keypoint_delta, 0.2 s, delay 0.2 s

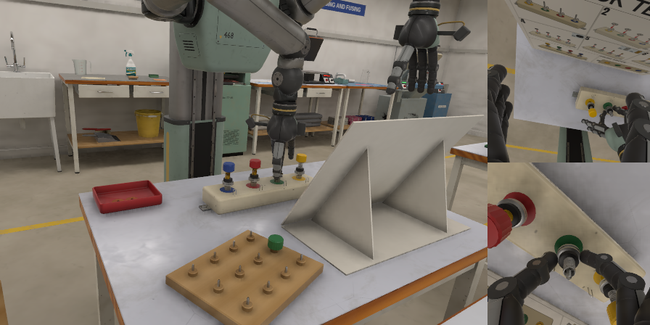R 111 284 848, 0 100 0, 23 0 97, 23, tips 0 -21 145, 23 104 128, 0 20 147, -23 104 128. L 380 45 799, 0 100 0, -76 0 -65, 126, tips 0 76 145, 23 -74 147, 0 -74 147, -23 -74 147. Base. Camera 357, 2 30 95, 100 -7 0

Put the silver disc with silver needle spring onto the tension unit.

R500502500503500514497500485t500503499i500500500m500494498r500500500 L500500500500500500500500500 B500500500
